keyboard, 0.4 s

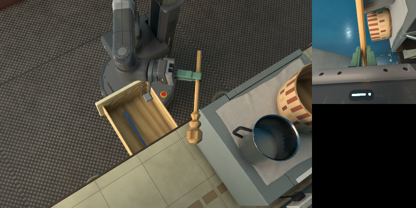R 171 776 378, 97 -15 -19, 18 97 14, 12. Camera 1385, 5 94 35, 100 -5 0

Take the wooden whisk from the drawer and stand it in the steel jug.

> d27 r85 s37 i7 e2 l19 x12
